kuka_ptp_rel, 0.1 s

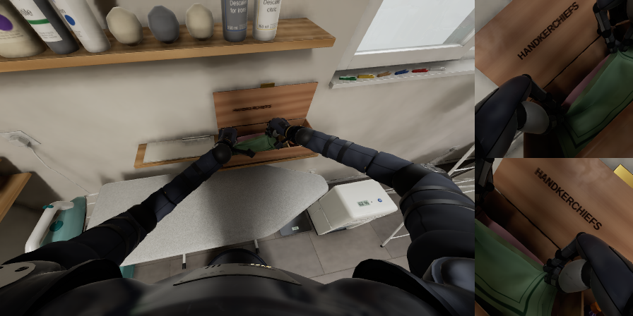R joints 57 42 -81 80 25 -15 48, 677 -154 1037, 38 21 -90, 79 43 43, 0, tips 14 36 125, 24 49 125, 6 49 126, -10 43 56, -22 42 51. L joints 29 13 -49 91 -15 -57 51, 623 19 1036, 42 -5 -91, -90 12 -42, 0, tips 15 -37 125, 25 -47 125, 7 -49 124, -10 -43 56, -22 -42 51. Torso joints 901. Base. Head 0 54. Camera 123 0 1602, 58 0 -81, 0 -100 0

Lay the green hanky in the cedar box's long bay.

R: PTP_REL {A1 -0.32, A2 -0.29, A3 0.44, A4 -0.56, A5 -0.36, A6 0.52, A7 0.02}
R: GRIP(0.4)
L: PTP_REL {A1 0.11, A2 -0.05, A3 0.03, A4 -0.17, A5 0.07, A6 0.08, A7 -0.04}
